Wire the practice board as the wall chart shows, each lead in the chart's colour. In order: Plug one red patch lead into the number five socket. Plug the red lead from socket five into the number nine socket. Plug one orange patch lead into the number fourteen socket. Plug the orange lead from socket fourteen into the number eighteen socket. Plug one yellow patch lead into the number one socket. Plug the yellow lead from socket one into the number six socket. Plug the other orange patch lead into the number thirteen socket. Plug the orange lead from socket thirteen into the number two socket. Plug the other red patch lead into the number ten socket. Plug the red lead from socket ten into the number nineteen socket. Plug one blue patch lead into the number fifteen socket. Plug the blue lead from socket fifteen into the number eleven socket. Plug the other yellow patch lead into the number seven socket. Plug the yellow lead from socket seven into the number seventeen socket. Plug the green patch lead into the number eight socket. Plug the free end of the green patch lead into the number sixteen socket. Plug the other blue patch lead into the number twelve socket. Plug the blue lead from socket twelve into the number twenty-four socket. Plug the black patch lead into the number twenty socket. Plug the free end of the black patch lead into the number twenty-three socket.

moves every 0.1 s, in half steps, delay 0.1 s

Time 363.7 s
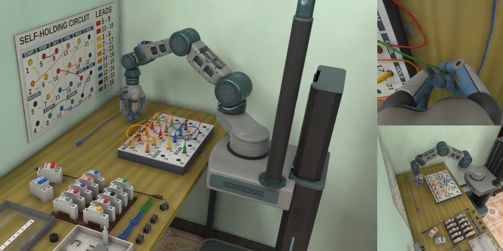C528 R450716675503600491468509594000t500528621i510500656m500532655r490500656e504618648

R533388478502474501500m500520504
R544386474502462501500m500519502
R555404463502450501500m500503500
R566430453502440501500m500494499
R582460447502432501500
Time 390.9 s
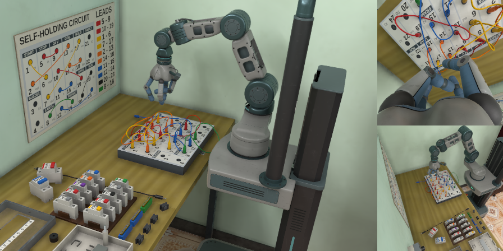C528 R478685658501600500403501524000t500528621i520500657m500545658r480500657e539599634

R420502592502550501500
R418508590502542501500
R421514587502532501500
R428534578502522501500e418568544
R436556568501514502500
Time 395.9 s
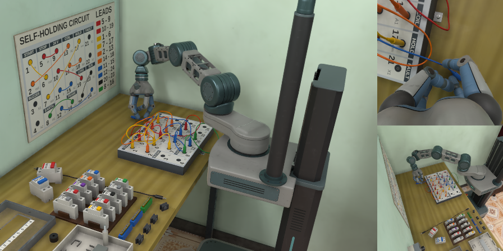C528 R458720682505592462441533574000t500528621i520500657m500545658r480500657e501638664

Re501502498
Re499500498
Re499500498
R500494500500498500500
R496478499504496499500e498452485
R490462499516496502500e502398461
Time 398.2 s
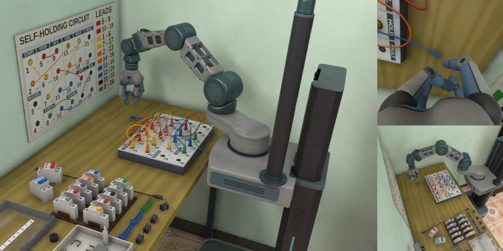C528 R445707691500600500437500578000t500528621i520500657m500545658r480500657e497616648

R506512493499496498500
R514524487495492495500
R520536480493490494500
R523542477492488492500
R521540477492488492500
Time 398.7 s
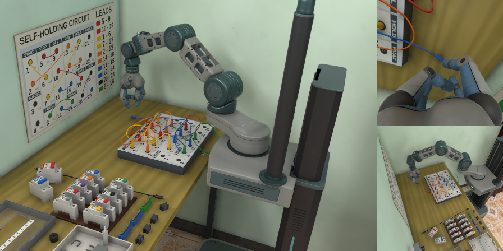C528 R448713688503600496433505574000t500528621i520500657m500545658r480500657e496618649

R515532481493492494500
R509528490
R503528497
R500524500
R498518499
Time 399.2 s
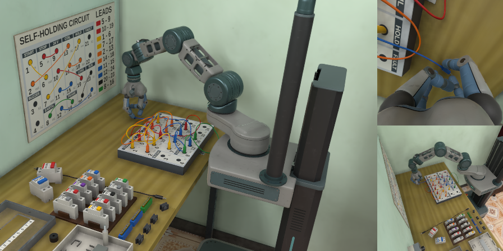C528 R451721685507599493430510570000t500528621i520500657m500545658r480500657e495621650

R500510500
R500508500
Rm500501500
hold
hold
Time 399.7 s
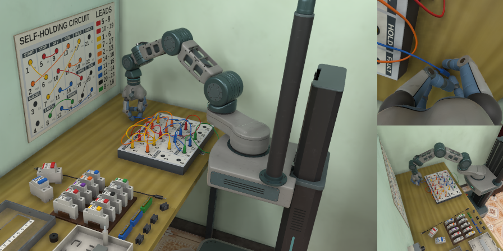C528 R451723685507600493430510570000t500528621i520500657m500545657r480500657e495622650

Ri488500497m500496500r512500497
Rm500492500
Ri488500497m500489501r512500497
Ri488500496m500489501r513500495
Ri487500495m500489500r514500494
Ri486500494m500489498
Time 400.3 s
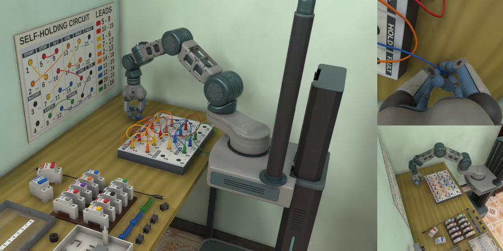C528 R451723685506600493430509570000t500528621i511500656m500541659r489500656e495621650

Rm500490496
Rm500494497
Rm500497497
Rm500498497
hold
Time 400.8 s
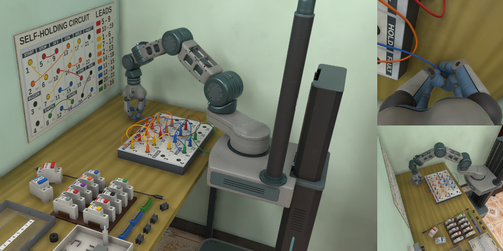C528 R451723685507600493430509570000t500528621i510500657m500542658r489500657e495621650

Rm500498500
Rm500497501
R500500500m500495502
R502486499500498500500m500494502
R507464498m500493501
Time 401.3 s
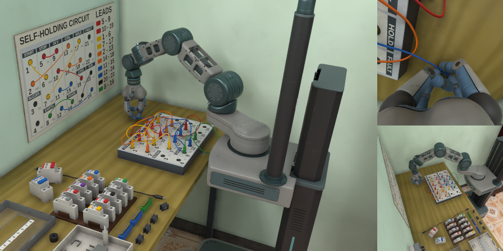C528 R451723685507600493430510570000t500528621i510500657m500542658r489500657e495621650

R516430494502496501500m500495499
R527402491501494502500
R539386486501488502500
R550386484501480502500
R564404478502468501500e577434467
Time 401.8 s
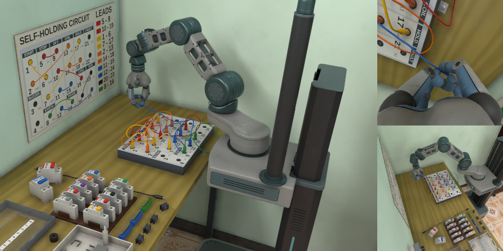C528 R458701682505600495424507565000t500528621i510500657m500539659r489500657e507603642

R579430473502454501500
R597460470500442500500
R607484464499432502500
R609496463499426502500
R613498464499424502500
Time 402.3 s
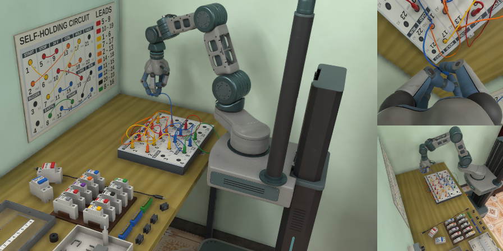C528 R481688674504600500402504521000t500528621i510500657m500539659r489500657e532590633

R613500464500424500500
R611500463498424499500
R611500463498424501500
R611500463498424501500
R602506467498426501500
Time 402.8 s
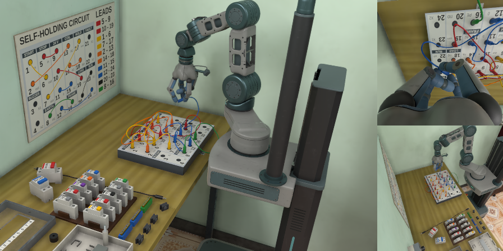C528 R511688665501600502412502453000t500528621i510500657m500539659r489500657e560586622

R588514472498434501500e579500475
R563518480498450499500e556500492
R540516488498468499500e532500502
R516510494498484499500
hold
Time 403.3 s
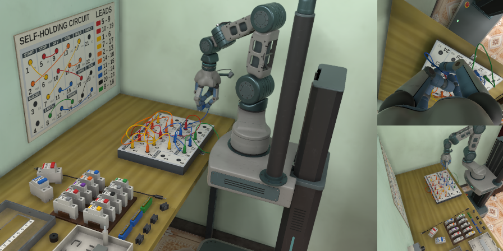C528 R529691659499600500442500418000t500528621i510500657m500539659r489500657e573586618

hold
hold
hold
R503500503513500489500e501500502
R504500507528500479500
R506502510543500470500e476500512
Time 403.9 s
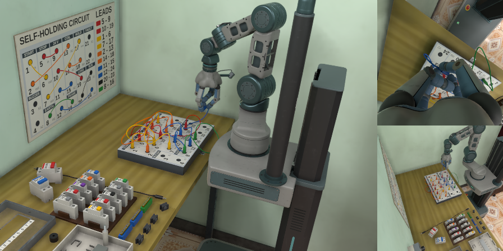C528 R530692660505600506443508418000t500528621i510500657m500539659r489500657e573586619

R507502512553500464500e445500519
R509504515555500463500e410506513
R507512514551500464500e385516496
R505534512535500476500e395528489
R506556508518500488500e422534490
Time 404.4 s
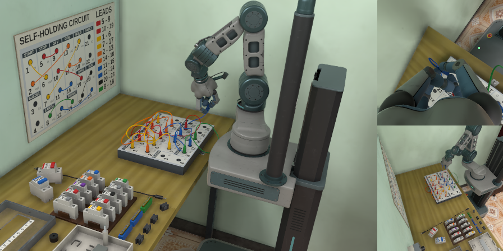C528 R532693664533582547453557432000t500528621i510500657m500539659r489500657e551589620

R505560505e448534494
R501552502502498501500e468528498
R500538500e478520498
R501526498
R497516497
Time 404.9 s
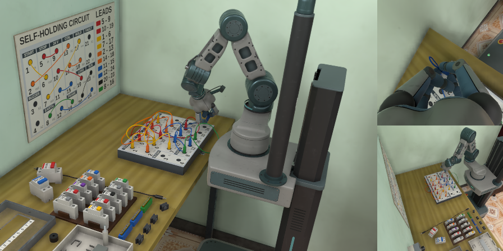C528 R533706665535579551455562435000t500528621i510500657m500539659r489500657e542595619

R497510497
R495504495
R494504492m500503499
R494504492m500505498
R494504492m500507497
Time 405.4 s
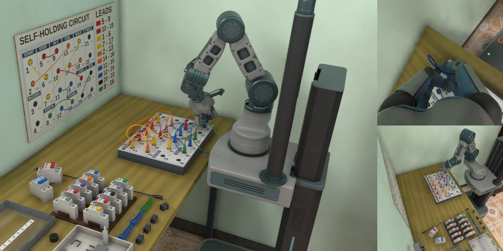C528 R532708664535579551455562435000t500528621i510500657m500540658r489500657e540596619

R496500493503500497500m500503498
R494496492508500494500m500499500
R489496489513500491500
R488498484513500491500
R488498482510500492500
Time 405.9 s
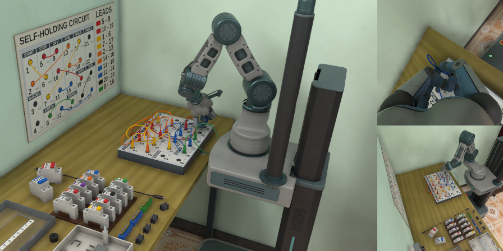C528 R531707662539573556458568440000t500528621i510500657m500542656r489500657e534599615

R490500485507500496500
R489502487498500501500
R490502489485500509500
R497500495475500516500
R502502501467500522500
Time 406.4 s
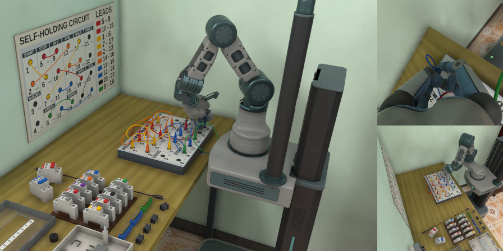C528 R529707659538575554457566438000t500528621i510500657m500542657r490500657e537596616

R503504505465500524500
R503508505470500521500
R503512505482500514500
R501516502
R500518500
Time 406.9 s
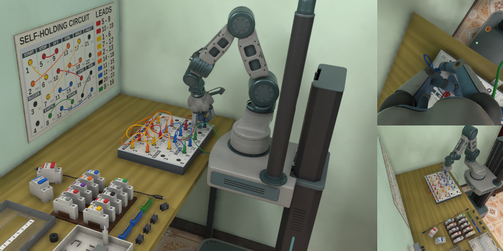C528 R529709659524590535448543426000t500528621i510500657m500542657r490500657e550592622

R500518500m500499501
R500512500
hold
hold
R500502500
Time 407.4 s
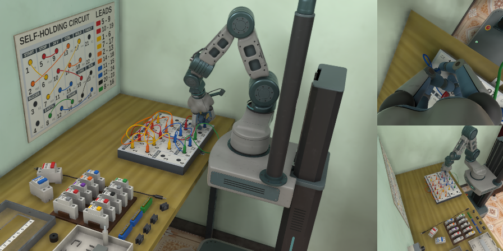C528 R529710659524590535448543426000t500528621i510500657m500541658r490500656e550592622

R500496500
R500496500
hold
hold
Ri508500500m500505500r492500500
hold
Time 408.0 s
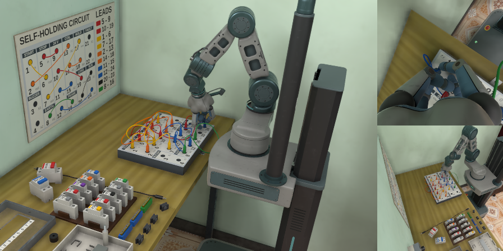C528 R529709658524591535448542426000t500528621i511500657m500541658r489500657e550592622

Ri508500500m500504500r492500500
Ri508500499r491500500
Ri505500501r496500501
Ri503500501r498500501
Ri500500501r501500501
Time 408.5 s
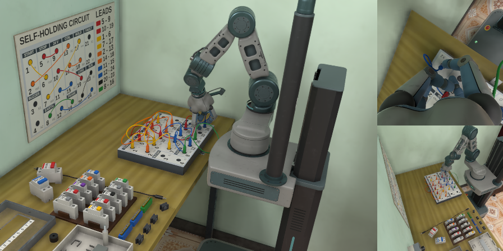C528 R529709658524591535448542426000t500528621i521500657m500545658r480500658e551592622

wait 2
R499480502495500505500
R501458502487498509500
R502428499477496515500
R499410489468490520500
R490412466463476521500
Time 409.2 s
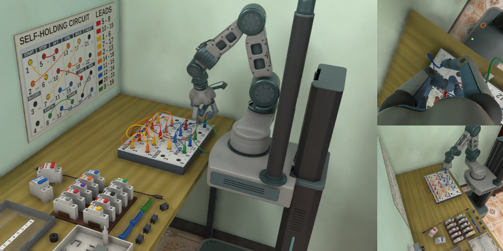C528 R528698658516596524447529420000t500528621i520500657m500545658r480500658e570587621

R485428440464464519500
R474456412470454513500
R465482391480450507500
R460496378489448501500
R459500373494448498500e487500503
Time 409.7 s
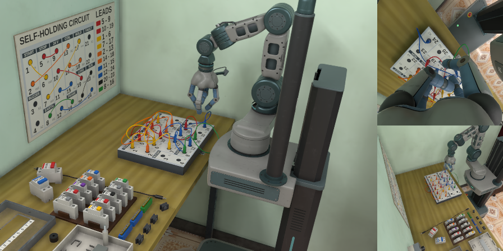C528 R522685637500600502479502402000t500528621i520500657m500545658r480500658e582586617

R460502371496446499500
R460502371498446499500
R457502373498448499500
R459502373498448499500
R462500372498448501500
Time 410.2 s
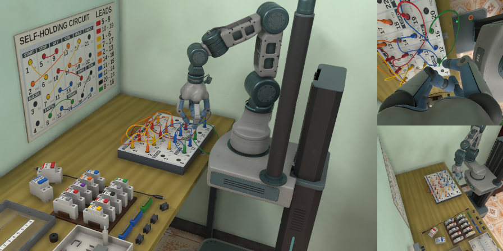C528 R511685604500600501526501404000t500528621i520500657m500545658r480500658e570586619

R462500372497448503500e415500494
R461502374495448503500e408500488
R461502376495448505500e412502473
R462504378492448508500
R465510381490448508500
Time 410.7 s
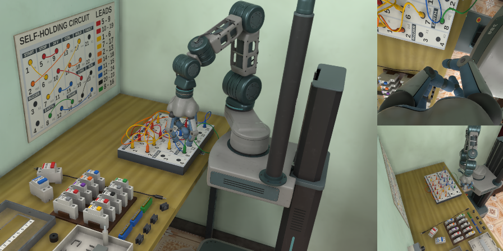C528 R501685570498600498568500427000t500528621i520500657m500545658r480500658e547586613

R465530391490448508500
R467552404488450507500
R476574427488456507500
R481584447488464507500
R489572470491476504500
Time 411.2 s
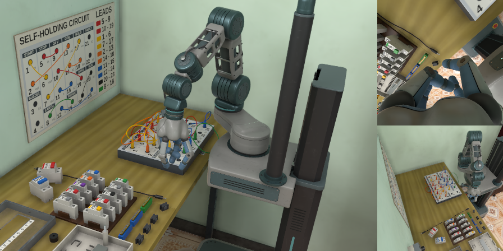C528 R493698545495599487593500463000t500528621i520500657m500545658r480500658e530591597

R493550486493486502500
R497526497
hold
hold
hold
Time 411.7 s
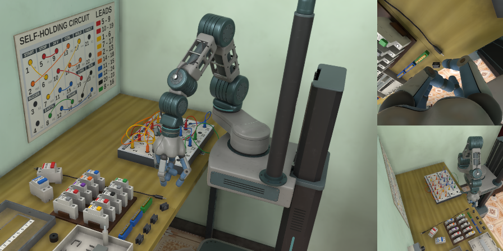C528 R491707541495598483596500472000t500528621i520500657m500545658r480500658e527593593

hold
Ri496500500r504500500
hold
hold
hold
hold
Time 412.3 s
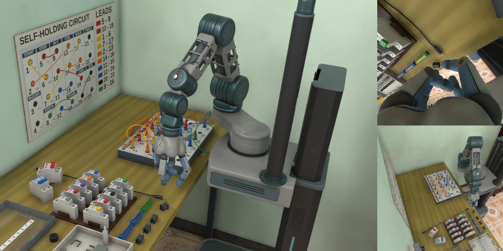C528 R491707541495598483596500472000t500528621i516500657m500545658r484500658e527593593

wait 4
R486510505497500505500
R473520509495502511500
R461532514494502513500
R457538515494502515500
R468540510495502511500e485522488
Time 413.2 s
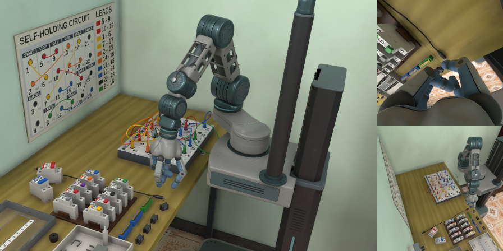C528 R485712543488597480595506471000t500528621i516500657m500545658r484500658e524595592

R484538504e487522486
R496534501499500504500
R499530502
R501524502
R500518500
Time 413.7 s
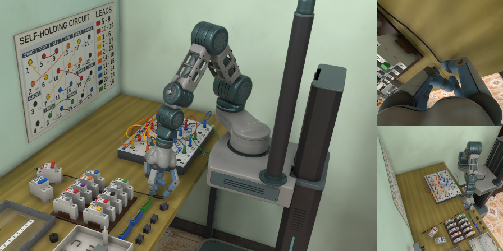C528 R482721544483596478595510470000t500528621i516500657m500545658r484500658e520600588

R500512500
R500508500
hold
Rm500501500
Rm500502500
